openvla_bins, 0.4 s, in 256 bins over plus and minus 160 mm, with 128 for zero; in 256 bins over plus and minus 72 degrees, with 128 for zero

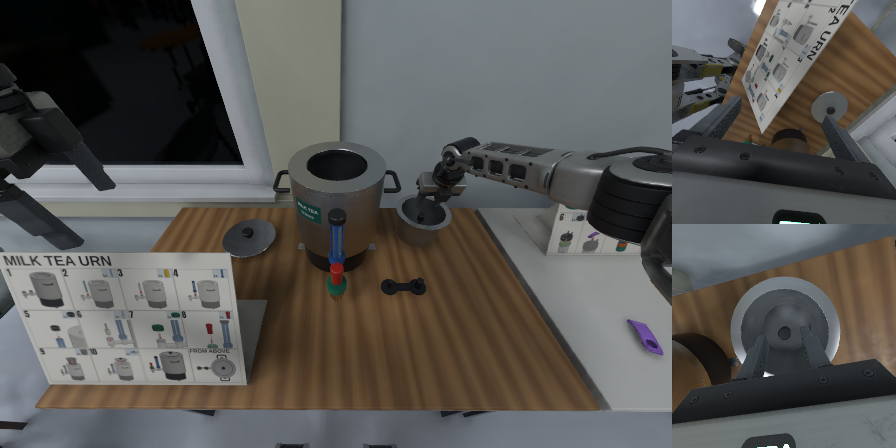R 280 -65 685, 1 43 90, 100 0 -1, 44. L -329 -23 295, 0 71 71, -34 -66 67, 110. Base. Head 0 45. Camera 582, 0 -71 -71

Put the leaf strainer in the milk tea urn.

126 143 146 129 128 128 102 128 128 128 128 128 128 255 128 128 128 128 128
